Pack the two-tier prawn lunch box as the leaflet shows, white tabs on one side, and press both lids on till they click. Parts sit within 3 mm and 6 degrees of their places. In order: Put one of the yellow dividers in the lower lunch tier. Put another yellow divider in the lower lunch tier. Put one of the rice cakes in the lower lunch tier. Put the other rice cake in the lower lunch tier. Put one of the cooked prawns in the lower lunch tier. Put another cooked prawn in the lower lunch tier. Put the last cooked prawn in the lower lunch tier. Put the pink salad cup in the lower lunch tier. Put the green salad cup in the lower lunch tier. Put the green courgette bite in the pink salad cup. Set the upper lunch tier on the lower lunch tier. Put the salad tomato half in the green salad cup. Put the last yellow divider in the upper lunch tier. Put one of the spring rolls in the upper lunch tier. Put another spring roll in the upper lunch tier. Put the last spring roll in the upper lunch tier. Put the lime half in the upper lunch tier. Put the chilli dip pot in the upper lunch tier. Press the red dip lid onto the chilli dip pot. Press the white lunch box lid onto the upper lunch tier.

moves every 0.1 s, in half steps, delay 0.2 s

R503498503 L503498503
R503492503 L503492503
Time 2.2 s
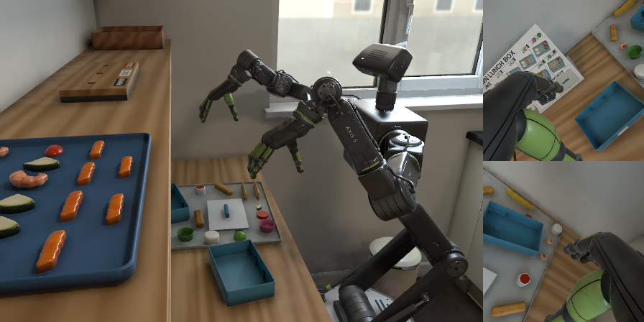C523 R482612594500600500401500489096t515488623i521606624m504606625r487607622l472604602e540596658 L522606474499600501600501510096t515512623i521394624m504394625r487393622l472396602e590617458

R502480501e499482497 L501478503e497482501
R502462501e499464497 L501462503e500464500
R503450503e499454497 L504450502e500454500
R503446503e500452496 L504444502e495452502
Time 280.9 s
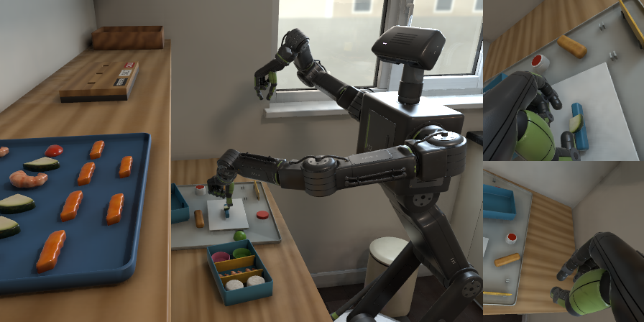C523 R522595606500600500403500524002t515535624i516559626m507544574r490541566l479539559e572584661 L487671553500600500538500407019t517477606i517430607m506456574r490460566l479461560e553614483

hold
hold
Lt500500501i499498502
Lt501505509i498492511
Lt502517517i497479517
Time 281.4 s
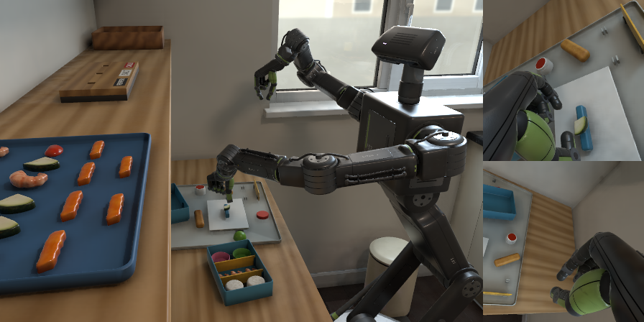C523 R522595606500600500403500524002t515535624i516559626m507544574r490541566l479539559e572584661 L486669553500600500538500407019t517477606i517429608m506456574r490460566l479461560e553614483

Lt500528515i499472513
Lt500529507i501478505
Lt498518500i501487499
Lt498508499
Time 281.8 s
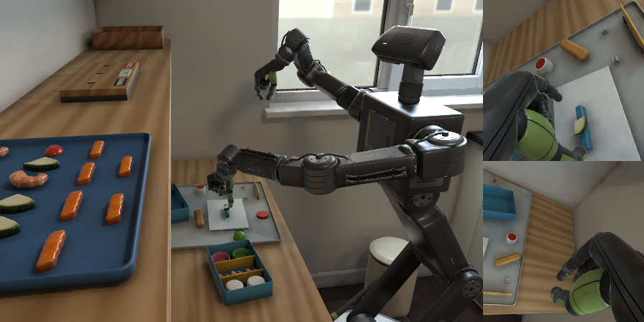C523 R522595606500600500403500524002t515535624i516559626m507544574r490541566l479539559e572584661 L487669553500600500538500407061t518504624i515400625m506456574r490460566l479461560e553614483

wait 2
Lt499500500
hold
L504496497t500496501i500504501
L504488497500492500500t500489501i500512501
L505482496500482500500t500487501i500511500
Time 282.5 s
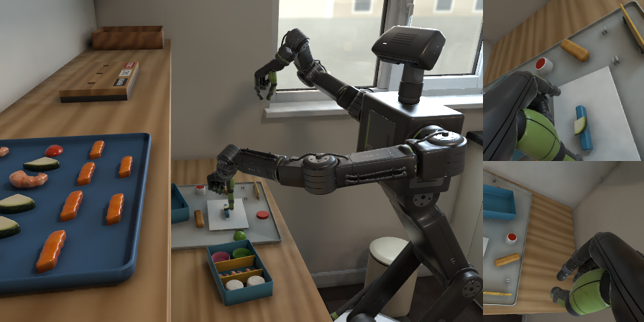C523 R522595606500600500403500524002t515535624i516559626m507544574r490541566l479539559e572584661 L487669553500600500538500407071t515512623i515397624m506456574r490460566l479461560e553614483

L506484494499474502500t500487500i500508499
L506488494499466502500t500488500i500508499
L507492495500462500500t500487500i500512500
L507494495500462500500t500487500i500512500e500468487
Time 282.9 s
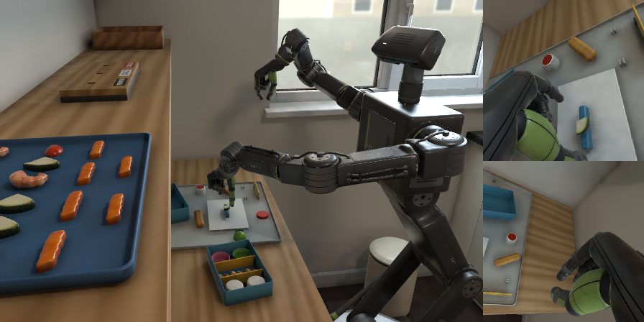C523 R522595606500600500403500524002t515535624i516559626m507544574r490541566l479539559e572584661 L487667553499600500551500414048t515497624i515411625m506456574r490460566l479461560e552609478

L506494494500462500500t500489500i500512500e497468496
L507492495500462500500t500491500i500511500e498466499
L507492495500462500500t500492500i500505500
L506492494500462500500t500498500i500504500
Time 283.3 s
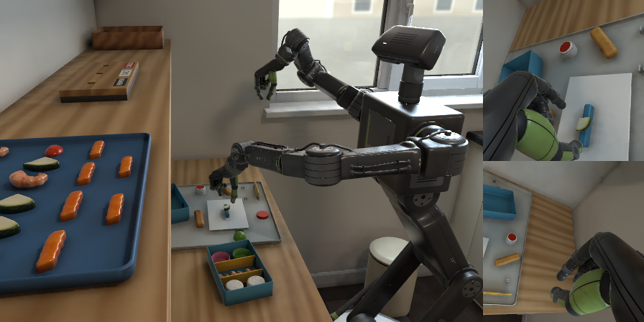C523 R522595606500600500403500524002t515535624i516559626m507544574r490541566l479539559e572585661 L488666552499600500574500432026t515482624i515426625m506456574r490460566l479461560e552602476

L507492495500462500500t500497500
L507494495500462500500t500499499i500504499m500500499l500500499
L507492495500462500500t500498500i500501500m500500501l500501500
L507494495500462500500t500498500i500503500m500500499l500500499e498510512
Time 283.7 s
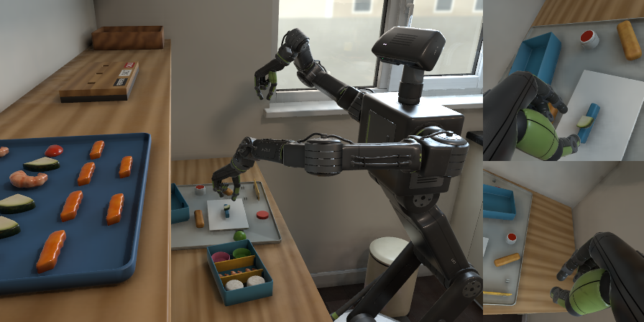C523 R522595606500600500403500525002t515535624i516559626m507544574r490541566l479539559e572585661 L489665551499600500590501456018t515477624i515431625m506456574r490460566l479461560e552597477

L506494494500462500500i500502500m500500499r500499498e497528510
L506494494500462500500t499500500i500499500m500500501r500500501l501500500e498532512
Re498506499 L506494494498464499500r500500501e499536518
L507494495498464499500e500540521
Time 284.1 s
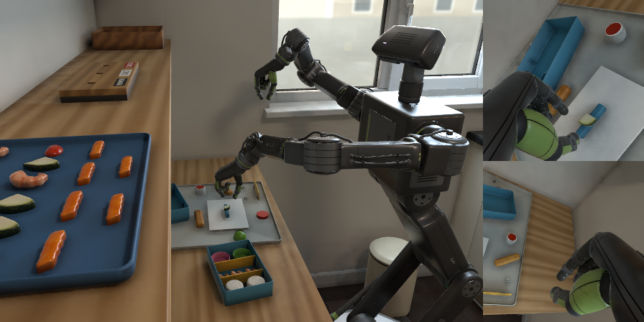C523 R522595606500600500403500524002t515535624i516559626m507544574r490541566l479539559e572584661 L489664550499600500599501483015t515475624i515434625m507456573r490460565l478461559e552601479

L506490494500466500500e501532519
L506496494500474500500e500530521
L504498497500484500500e501518514
hold
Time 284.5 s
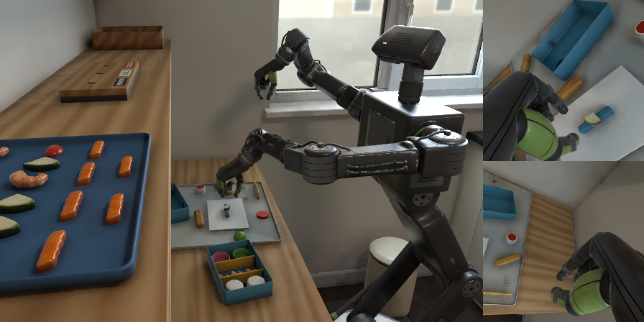C523 R522595606500600500403500524002t515535624i516559626m507544574r490541566l479539559e572584661 L490663549500600500600500507017t515475624i515431625m507456575r490460566l479461559e552607481

L504498497
hold
hold
hold
L504498502
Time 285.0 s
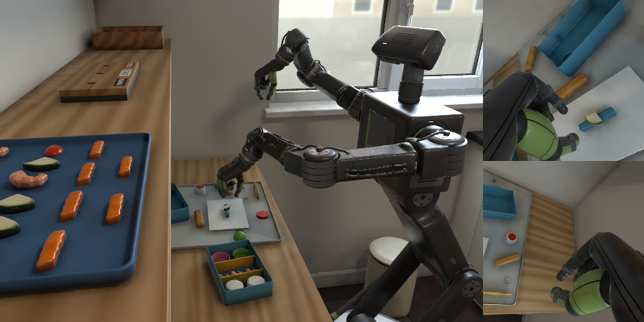C523 R522595606500600500403500524002t515535624i516559626m507544574r490541566l479539559e571584661 L491663549500600500599500514017t515475624i515431625m507456575r490460566l479461559e552609483

L506500506
hold
hold
hold
L493516512
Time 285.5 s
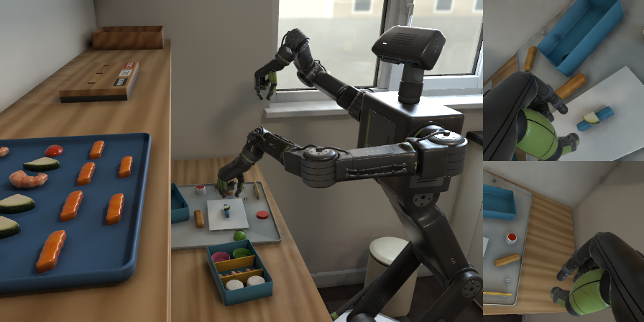C523 R522595606500600500403500524002t515535624i516559625m507544574r490541566l479539559e571584661 L491663550500600500599500514017t515475624i515431625m507456575r490460566l479461559e552609483

L485538524498502499500
L488548523
L492546514
L500538504e508534514
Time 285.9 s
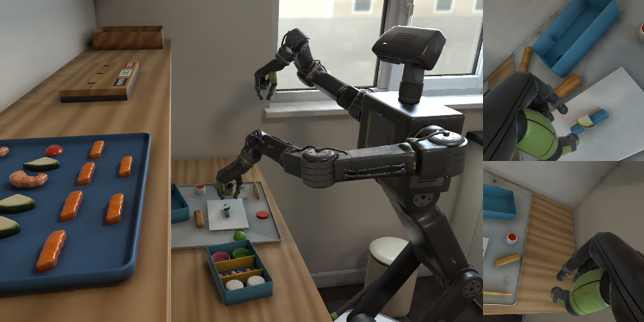C523 R522595606500600500403500524002t515535624i516559626m507544574r490541566l479539559e571584661 L489667552500600500599500513017t515475624i515431625m507456575r490460566l479461559e552612488

L504526497e508534507
L503512495
hold
L503498499
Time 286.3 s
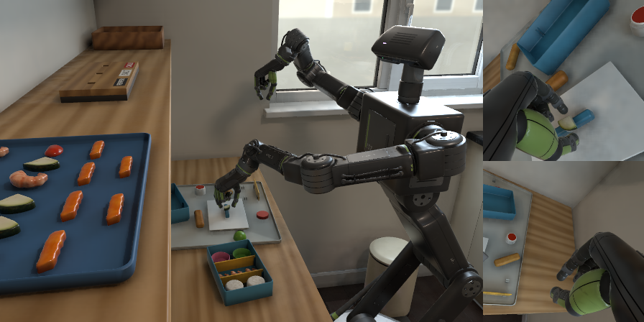C523 R522595606500600500403500524002t515535624i516559626m507544574r490541566l479539559e571584661 L488676554500600499599500513017t515475624i515431625m507456575r490460566l479461559e554619491

hold
hold
L503498499
hold
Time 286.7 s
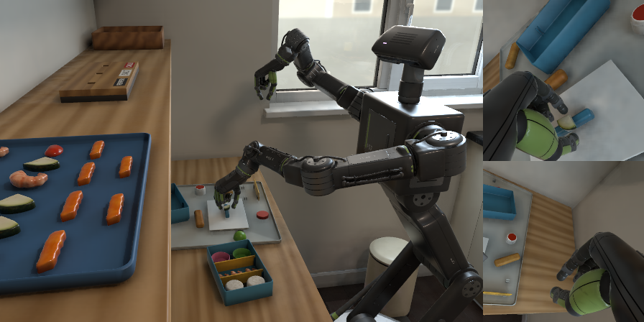C523 R522595606500600500403500524002t515535624i516559626m507544574r490541566l479539559e572584661 L488677554500600499599500513017t515475624i515431625m507456575r490460566l479461559e554619492

hold
Lt501495500i500504500
hold
Lt500495500i500505500
Lt500496500i500505500
Lt500496500i500505500
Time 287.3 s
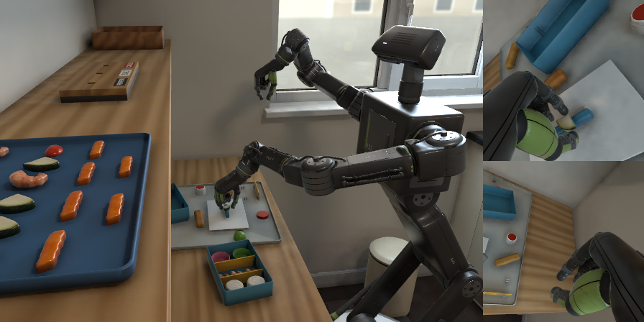C523 R522595606500600500403500524002t515535624i516559626m507544574r490541566l479539559e571584661 L488677555500600499599500513011t515471624i515434625m507456575r490460566l479461559e554619492

Lt500501500i500501500
Lt500498499i500503499m500500498r500500499l500500499
Lm500500497r500500498
Lt500495499i500504499m500500497r500500497l500500498
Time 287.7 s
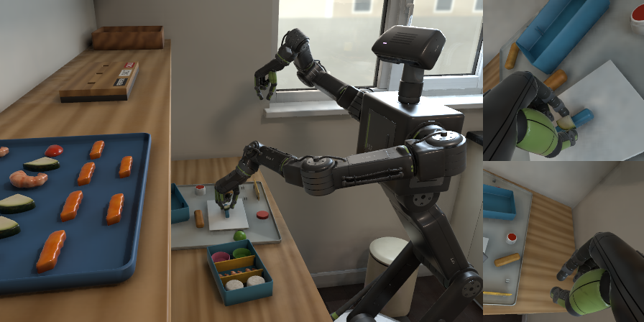C523 R522595606500600500403500524002t515535624i516559626m507544574r490541566l479539559e571584661 L488677555500600499599500513009t515470625i515437626m507456575r490460566l479461559e554619492

Lm500500498
Lm500500498r500499498l500499499
hold
hold
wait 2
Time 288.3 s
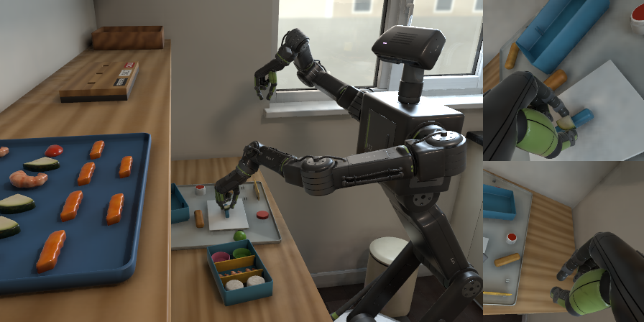C523 R522595606500600500403500524002t515535624i516559626m507544574r490541566l479539559e571584661 L488677555500600499599500513008t515470624i515437626m507456570r490459562l479460557e554619492

hold
L502488496
L502474496
L503458499
L503452499
L503466499
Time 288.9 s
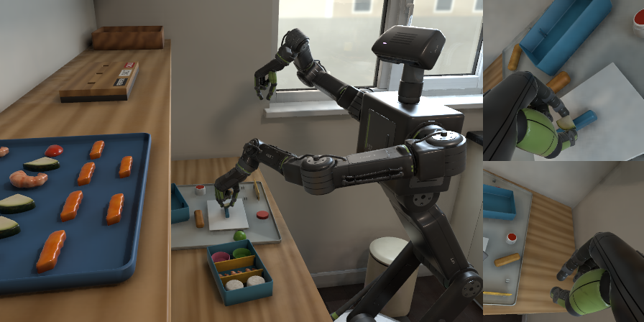C523 R522595606500600500403500524002t515535624i516559626m507544574r490541566l479539559e571584661 L488672554500600499599500513008t515470624i515437626m507456570r490459562l479460557e553617491

hold
hold
hold
L504496472502506501500
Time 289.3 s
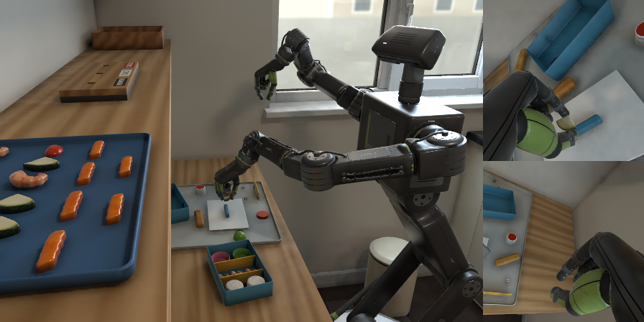C523 R522595606500600500403500524002t515535624i516559626m507544574r490541566l479539559e572584661 L488668554500600499599500513008t515470624i515437626m507456570r490459562l479460557e553615491

L504494443502514501500
L502494417500520500500e506498410
L503494406500524500500e511490401
L504492402500526500500
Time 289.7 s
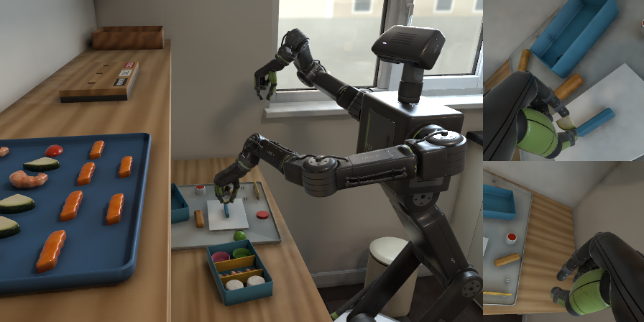C523 R522595606500600500403500524002t515535624i516559626m507544574r490541566l479539559e571584661 L488667544500600499600500504008t515469624i515437626m507456570r490459562l479460557e553615478

L504492402501526498500
L503490403503526499500
L503492403502526501500
L504494402500526500500e537492424
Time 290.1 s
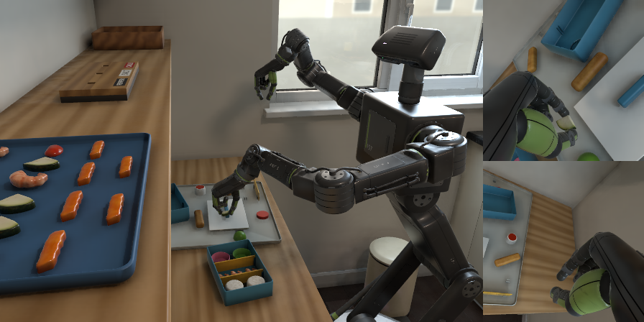C523 R522595606500600500403500524002t515535624i516559626m507544574r490541566l479539559e572585661 L488666523500600500599500484008t515469624i515437626m507456570r490459562l479460557e559614456

L504494402500526500500e537486432
L504492402500526500500e537492440
L504492404501526498500e537500449
L504494418501522498500e534500459
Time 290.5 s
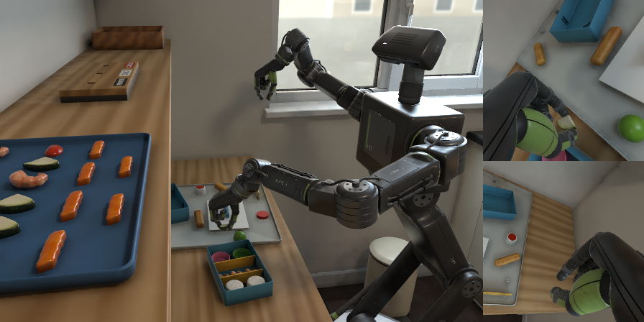C523 R522595606500600500403500524002t515535624i516559626m507544574r490541566l479539559e572585661 L488665504500600500594500467008t515469624i515437626m507456570r490459562l479460557e565613443

L501494435500518500500e524498472
L501496464
L502498488500504500500
hold
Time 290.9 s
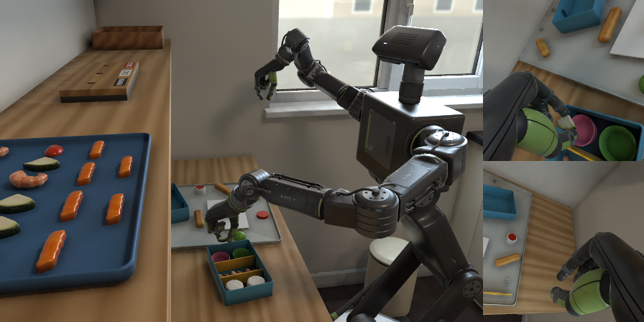C523 R522595606500600500403500524002t515535624i516559625m507544574r490541566l479539559e572585661 L488664487500600500588500453008t515469624i515437626m507456570r490459562l479460557e573612433

hold
L496524500498498495500
L491548500496498491500
L495554502495500493500
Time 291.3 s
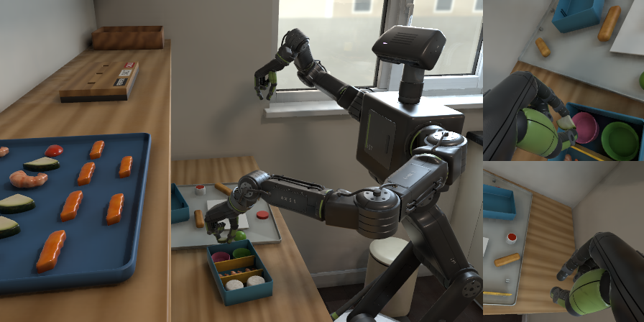C523 R522595606500600500403500524002t515535624i516559626m507544574r490541566l479539559e572585661 L487666487502600500588498453008t515469624i515437626m507456570r490459562l479460557e572613434

L497542501
L503530499
L505518498
hold
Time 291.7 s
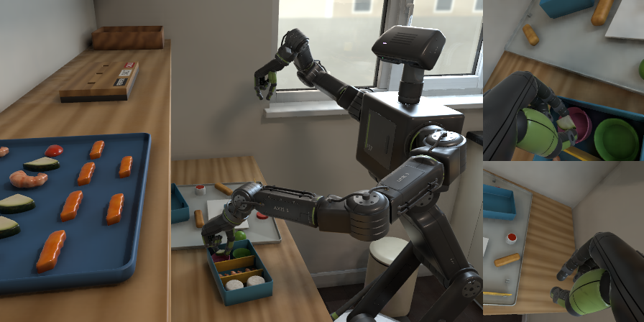C523 R522595606500600500403500524002t515535624i516559626m507544574r490541566l479539559e572585661 L486677487505600497588494453008t515469624i515437626m507456570r490459562l479460557e570617438

L503502499
hold
hold
L501498498
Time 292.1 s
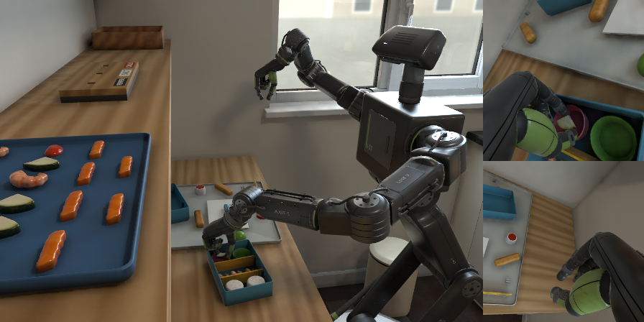C523 R522595606500600500403500524002t515535624i516559626m507544574r490541566l479539559e572585661 L487678487505600497588494453008t515470624i515437626m507456570r490459562l479460557e570618438

hold
Lt500498500i500502500
L503498499t500499500i500501500
Lt500502500i500498500
Lt500503500i500498500
hold
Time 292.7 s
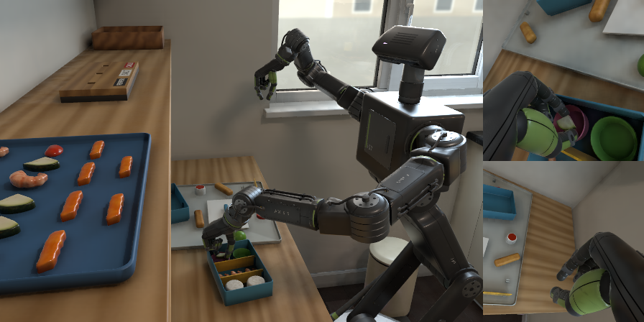C523 R522595606500600500403500524002t515535624i516559626m507544574r490541566l479539559e572585661 L487678488505600497588494453009t515470625i515437626m507456570r490459562l479460557e570618438

Lt500501500i500498500m500500501r500500501
Lm500500502r500500502l500500501
hold
Lm499500502r500500502l500500501
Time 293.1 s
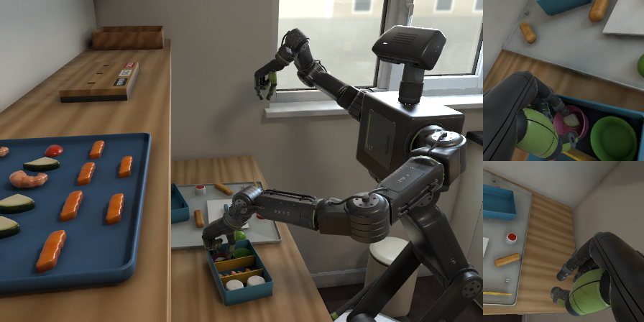C523 R522595606500600500403500524002t515535624i516559626m507544574r490541566l479539559e572585661 L487678487505600497588494453012t515472625i515435626m507456571r490459563l479460557e570618438

Ll500500501
Lm500500502
Li500501500r500501501l500501501
hold
L503488499
L503466499
L501450498
